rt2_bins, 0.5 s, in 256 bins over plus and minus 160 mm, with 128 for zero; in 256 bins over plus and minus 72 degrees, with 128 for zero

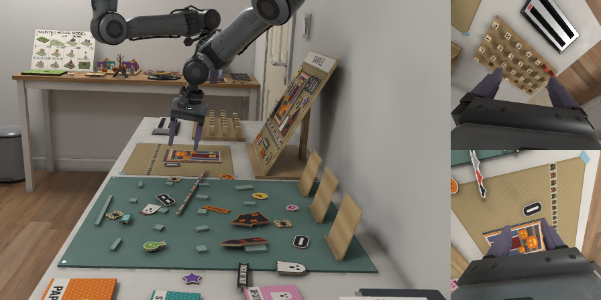R 172 -74 863, -12 8 -99, -85 51 14, 60. L 430 259 992, 0 0 -100, 0 100 0, 94. Base. Camera -387 -1173 1214, 52 81 -29, 85 -53 4

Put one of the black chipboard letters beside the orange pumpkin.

0 101 126 113 121 117 128 92 128 128 128 128 128 128 0 128 128 128
